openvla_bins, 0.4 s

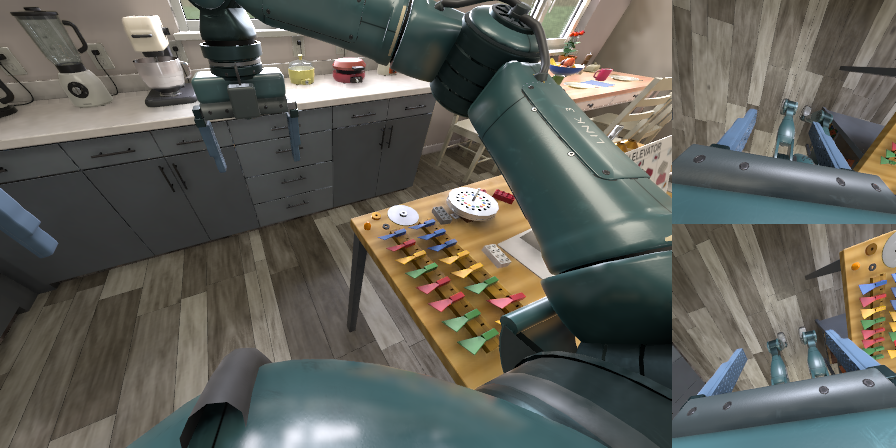R -128 -110 382, 0 72 69, 95 -21 22, 110. L -345 32 224, -2 72 69, 90 -28 32, 73. Base. Head -20 44. Camera 1299, 0 -72 -69

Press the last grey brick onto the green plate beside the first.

183 119 153 128 165 164 208 128 128 128 128 128 128 170 128 128 128 128 128
